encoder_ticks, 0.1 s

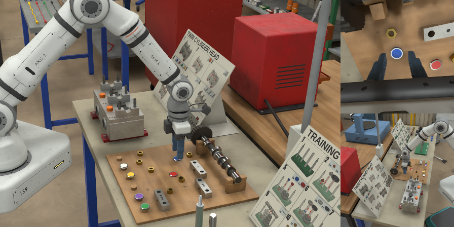R joints -42 38 104 0 37 -1, 457 355 31, 0 1 -100, 67 -74 0, 40. Torso joints 491. Base. Camera 1042 -884 871, -40 80 -46, 89 46 2
1573,2479,3237,2051,2472,2042,40,491,0,0,2048

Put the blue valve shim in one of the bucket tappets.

1572,2495,3239,2052,2455,2044,40,491,0,0,2048
